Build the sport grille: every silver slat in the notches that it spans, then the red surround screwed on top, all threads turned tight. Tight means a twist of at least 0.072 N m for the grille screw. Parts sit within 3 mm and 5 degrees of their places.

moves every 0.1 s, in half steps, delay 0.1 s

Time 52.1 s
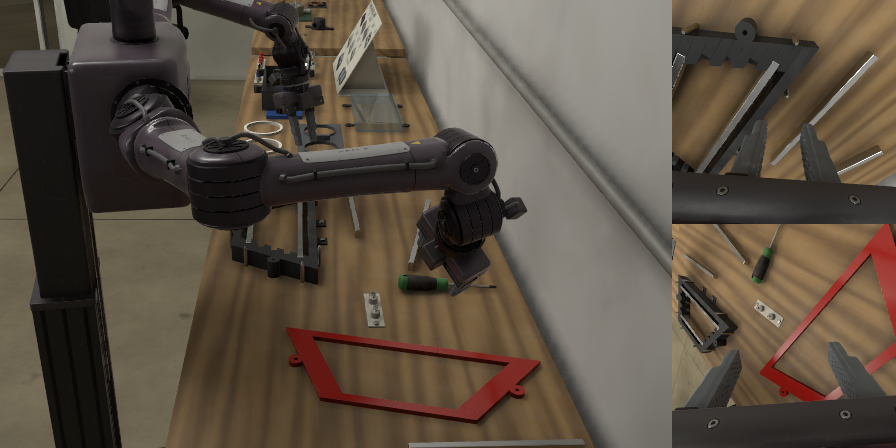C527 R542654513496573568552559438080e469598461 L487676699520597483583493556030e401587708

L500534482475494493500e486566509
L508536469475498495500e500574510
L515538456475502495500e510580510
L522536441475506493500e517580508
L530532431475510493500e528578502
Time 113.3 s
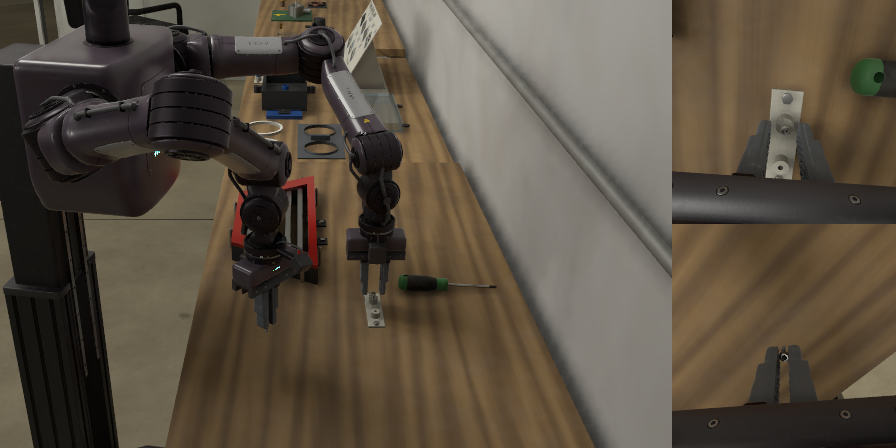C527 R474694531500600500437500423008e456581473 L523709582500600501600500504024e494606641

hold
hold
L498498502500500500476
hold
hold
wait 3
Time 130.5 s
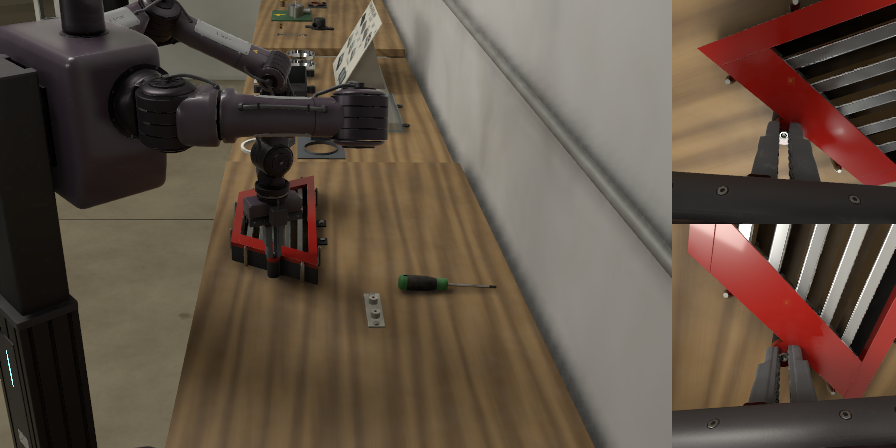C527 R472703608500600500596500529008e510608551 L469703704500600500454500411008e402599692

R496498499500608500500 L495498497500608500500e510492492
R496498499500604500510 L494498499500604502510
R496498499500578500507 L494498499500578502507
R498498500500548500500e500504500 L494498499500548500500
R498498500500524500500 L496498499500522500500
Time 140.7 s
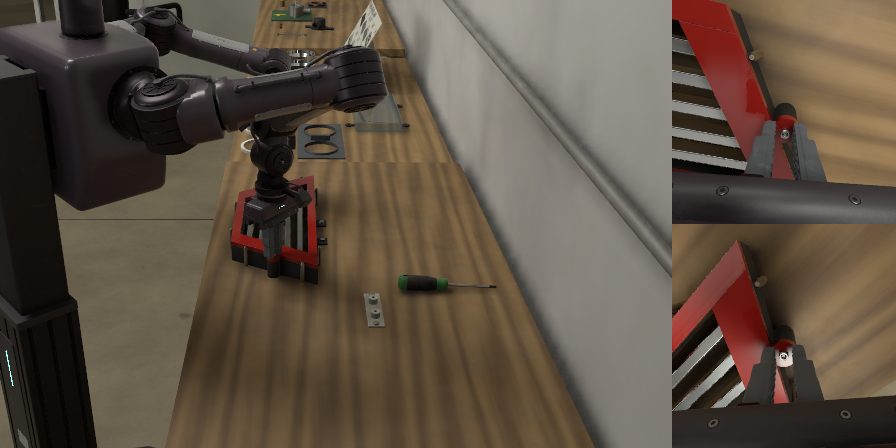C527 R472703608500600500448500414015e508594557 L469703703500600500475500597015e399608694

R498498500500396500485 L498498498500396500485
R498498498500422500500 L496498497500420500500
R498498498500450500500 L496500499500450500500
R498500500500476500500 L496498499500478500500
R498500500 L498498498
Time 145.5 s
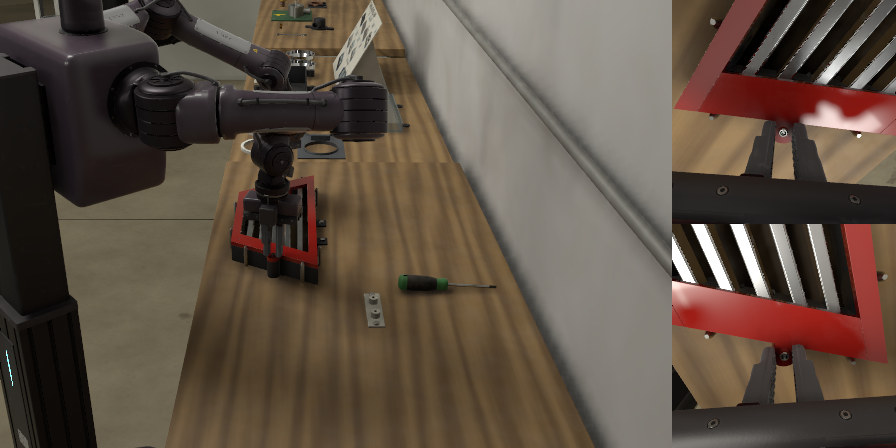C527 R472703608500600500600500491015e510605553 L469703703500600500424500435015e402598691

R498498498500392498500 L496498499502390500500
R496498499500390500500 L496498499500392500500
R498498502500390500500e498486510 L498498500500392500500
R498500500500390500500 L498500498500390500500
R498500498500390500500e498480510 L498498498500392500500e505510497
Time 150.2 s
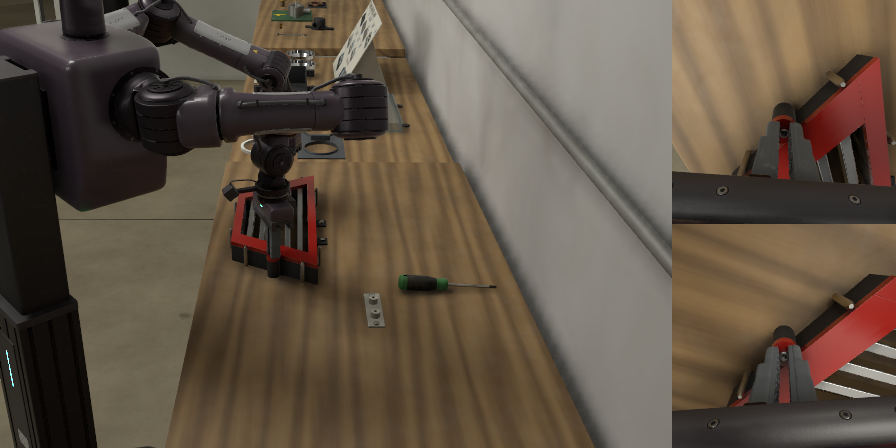C527 R472703608500600500468500595008e510605552 L469703704500600500590500457008e402599692

R496498499500600500500 L495498495500600500500e504510499
R496498499500600500500 L495498495500600500500e509504494
R496498499500600500500e499494504 L495498495500600502500e512504492
R496498499500596500510e499488506 L495498497500596502510e509502494
R496498499500574500507 L496498497498574500507e507504495
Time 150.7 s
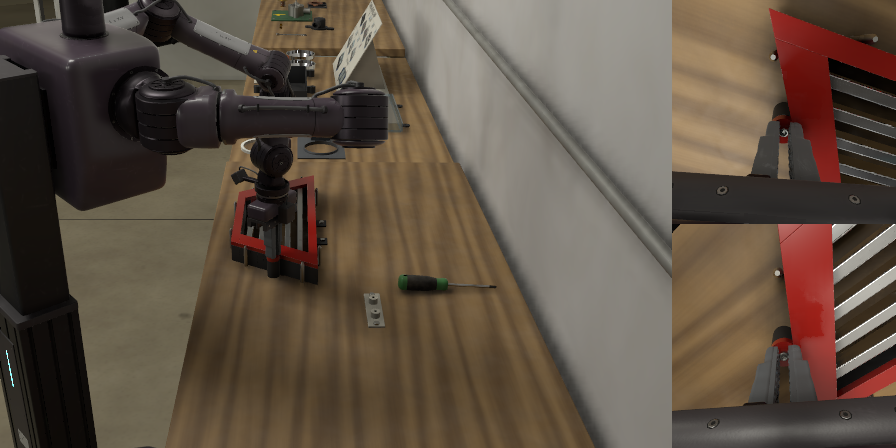C527 R472703608500600500559500581008e510607552 L469703704500600501517501401008e402599692

R498498500500548500500 L496498497498548500500e502512500
R498498498500524500500 L498498498500524500500
hold
hold
hold
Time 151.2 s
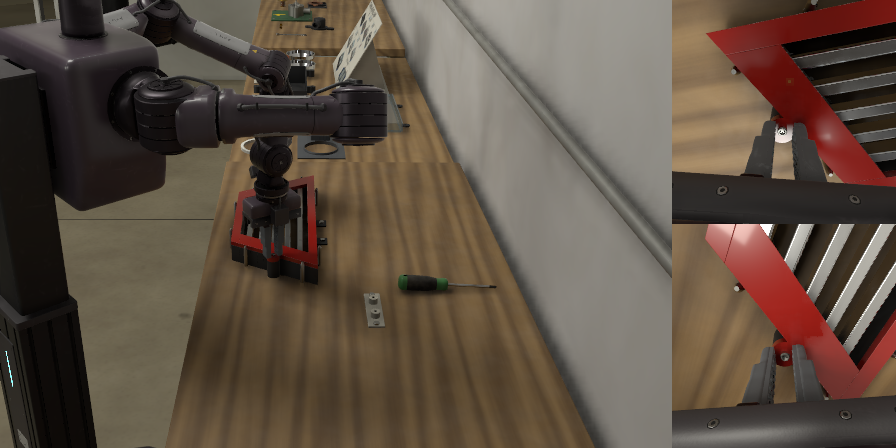C527 R472703608500600500586500551015e510607552 L469703703500600500476500403015e402600692

hold
hold
R498484500501494496537e498480512 L496476499
R504470499500486492500e496458518 L496448499
R524472495499480485500e496460511 L494422501
R545480489498476481500 L489406504
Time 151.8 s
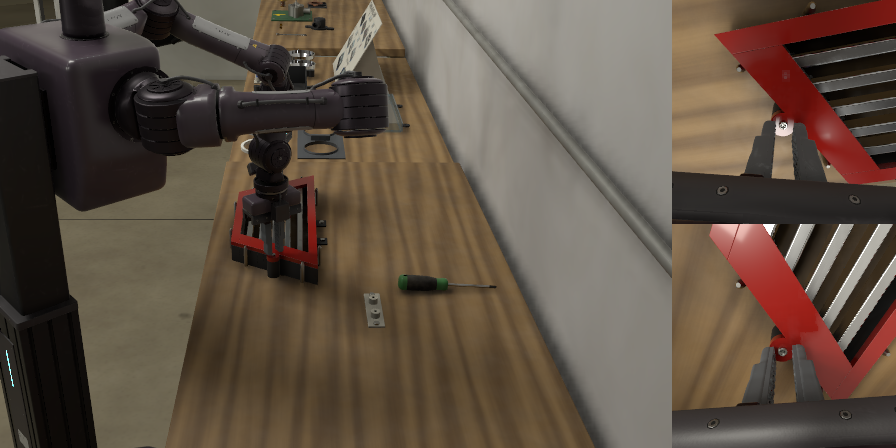C527 R473700608503600500583497556016e510602553 L469698703500600500477500403015e401597692

R560488486498472481500 L482396507
R568494485496472481500 L475398513500500500540
R570498486494472478500 L463412521499494496540
R570498486494472478500 L454428527500488492540
R568496487494472478500 L451448529499482485540
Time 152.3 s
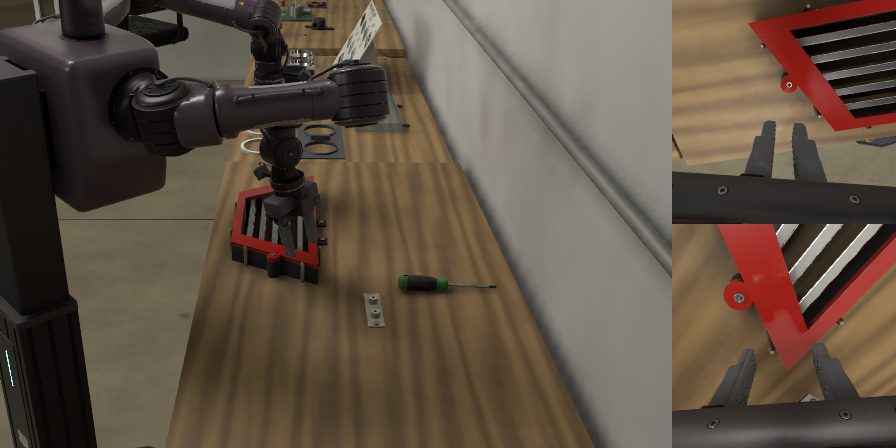C527 R489697605521598500564486575052e509598549 L463672707502600500479501402015e390583694

R568496485492472478500e499488485 L453464529498476479540
R570496486490474480500 L453478531497472477540
R570496486490474480500 L452486533497472477532
R570498486488474479500 L450494533495474476500
R570498486488474479500 L450496533493474476500
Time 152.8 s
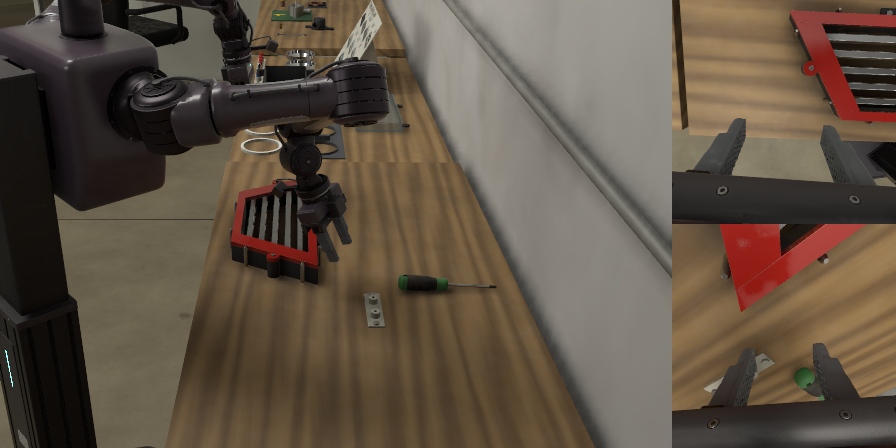C527 R509697601540592500539483590052e509596544 L451663716520598501501500400076e364583701

R570498486488474479500 L449496532493474476500
R569500483486476479500 L449496532493474476500
R568504485484476478500e502514492 L449496532491474476500
R566508487484476478500e502528482 L450496533489474475500
R557516491486480481500e503538486 L450496533487476475500
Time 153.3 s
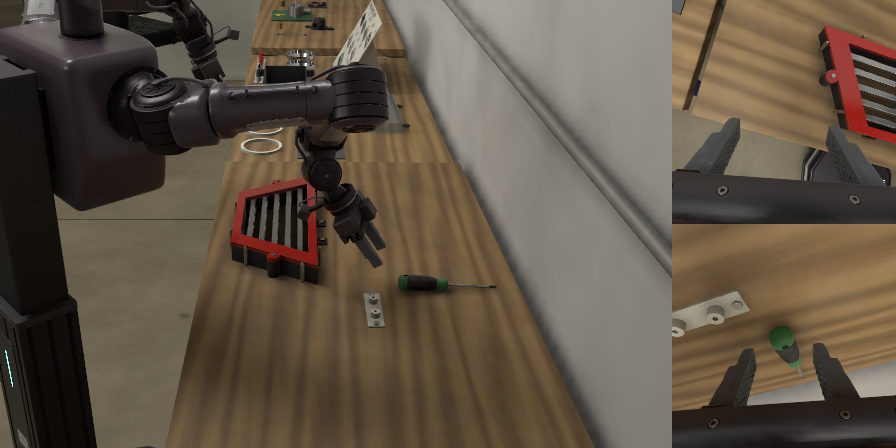C527 R529697597557582500513491599052e509597539 L437662725542591501525489404080e337593701

R544524495487484483500e503538496 L451496531486478477500
R531524498492488490500e501532494 L451496531486478477500
R521520498e500526490 L451496531486478479500
R509510498500498498500e499516494 L456496526489484483500
Re502504500 L467494520494492491500
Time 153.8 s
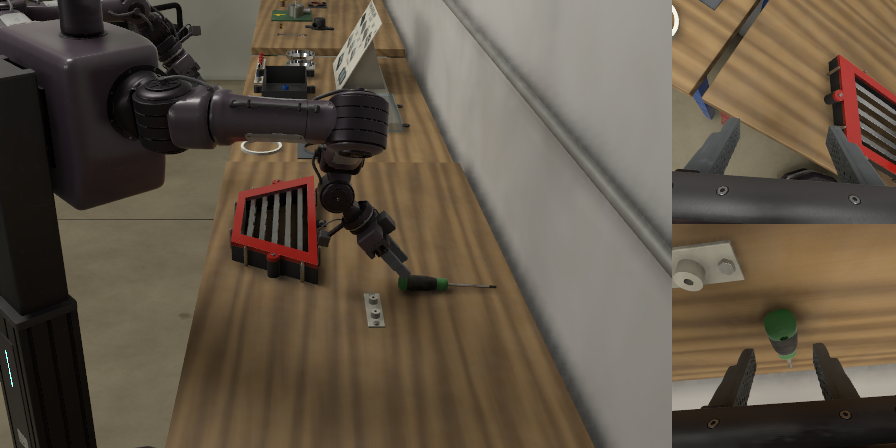C527 R540703596566575500500500600052e509606536 L423661735561579501541470414080e317604693

L482498509497498495500
L494500501
hold
R500500498
hold
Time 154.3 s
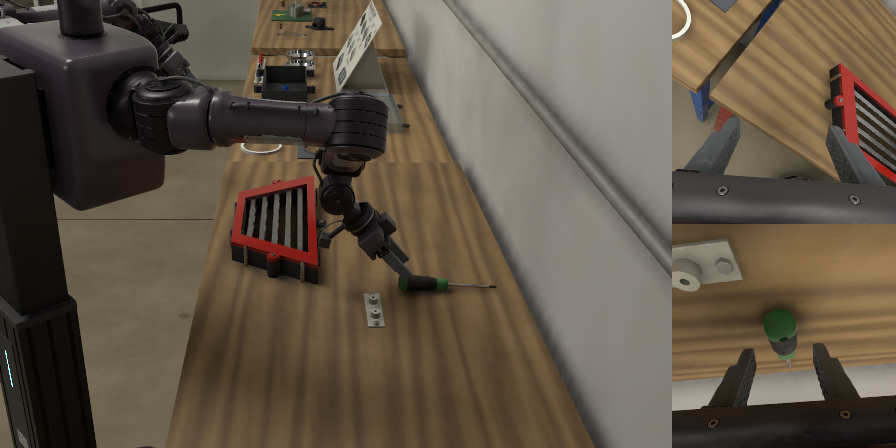C527 R540703596567575500499500600052e509607535 L419661738565576501542465417080e314606690

hold
L501496496
R501500496
hold
hold
hold
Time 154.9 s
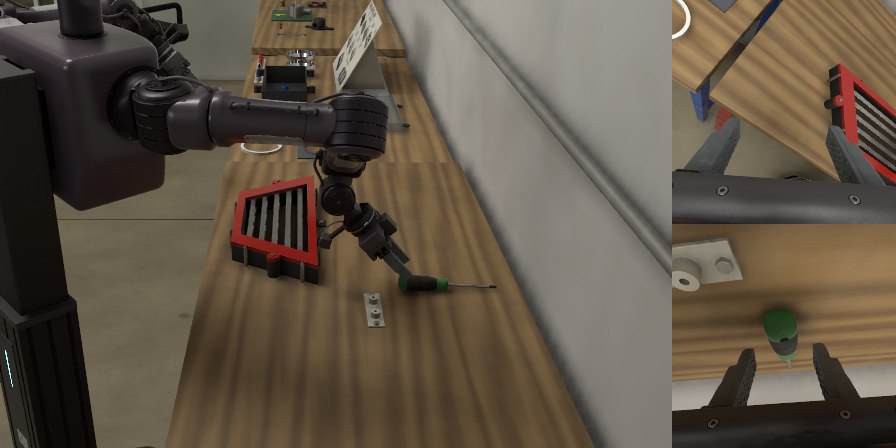C527 R541703596566575500499500600052e509607535 L419661738565576501542465417080e314606690

R511512498500498500500e499514494
R525526497500496500500e499524484
R532534494
R531532498
R523526499
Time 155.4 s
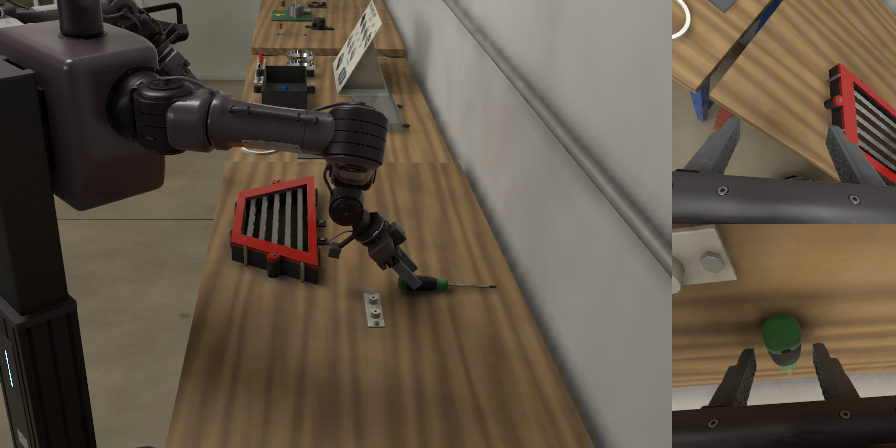C527 R546709596566575501498500600052e509610533 L419661738565576501542465417080e314606690

R515518499
R506508499
hold
hold
R499498496500500500460
R500498498500500500460
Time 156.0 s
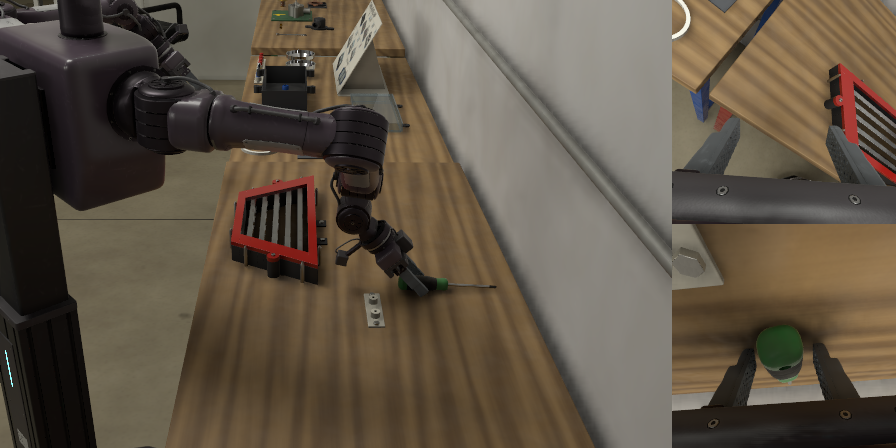C527 R549713596566575502498500600052e509611535 L419661738565576501542465417080e314606690

R500500498502500500460
hold
hold
R498498498500500500460
R498498498500500500467
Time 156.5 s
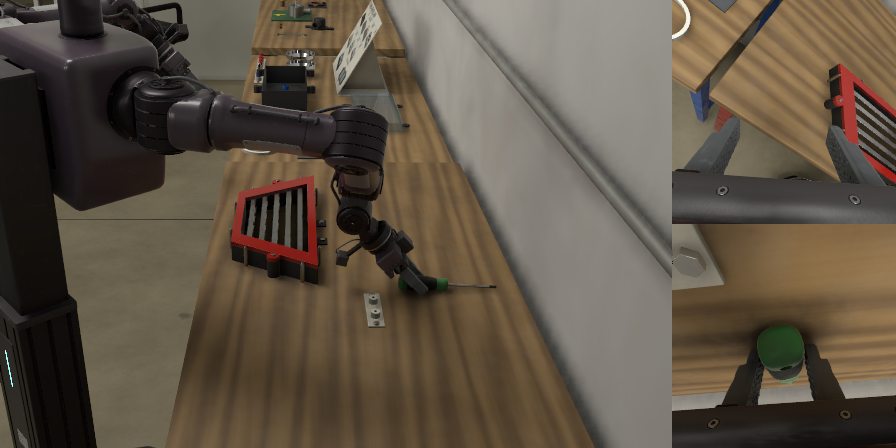C527 R549713596566575502498499600034e509611534 L419661738565576501542465417080e314606690

hold
R500496498
R498484498
R494470499500498502500
R481450502496496509500
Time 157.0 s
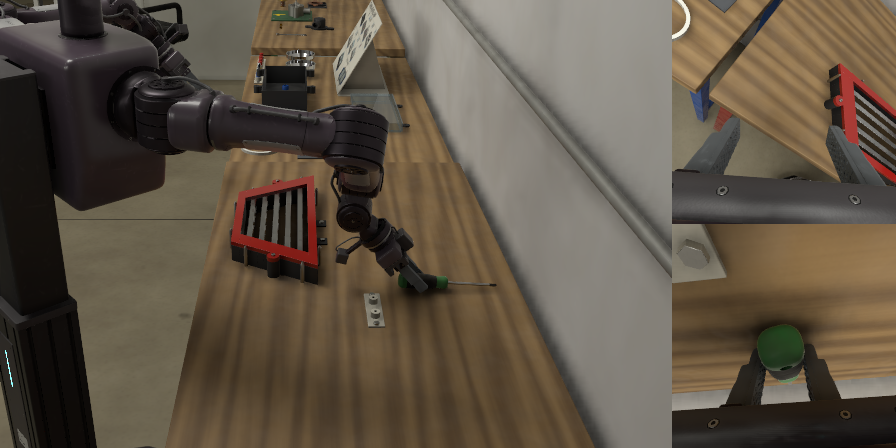C527 R549711596566575502497500600033e509611533 L419661738565576501542465417080e314606690

R467434503494496517500
R454420505493494523500
R446412505490492527500e498460498
R440414506490492531500e500456510
R437420508489490534500e498448518
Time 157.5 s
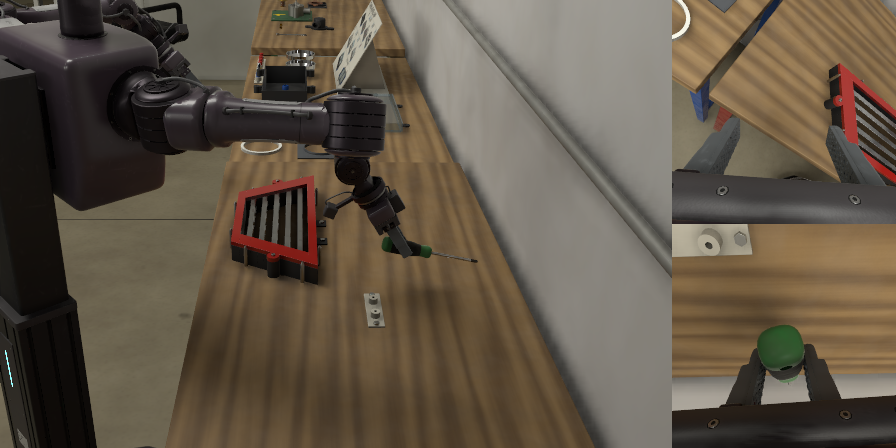C527 R538691598550587501491505599033e508603529 L419661738565576501542465417080e314606690

R435432507489490534500e496440520
R435444507489490534500e494440527
R435452507489490534500e493446533
R435456507489490534500e491446535
R435460507489490534500e489446534
